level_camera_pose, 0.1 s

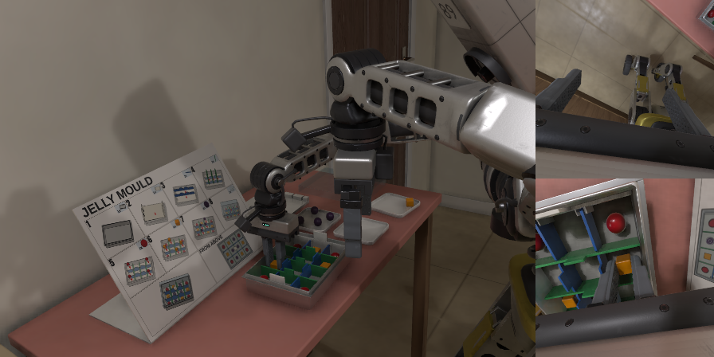R -34 607 971, 0 100 -1, -85 0 53, 19. L 99 331 605, 0 100 0, 29 0 96, 110. Base. Camera 647, -3 38 92, 100 8 0
R492652493500600499415500553019 L525583401500600500529500596110 B500500500

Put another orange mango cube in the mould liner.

R491654493500600500415500553017
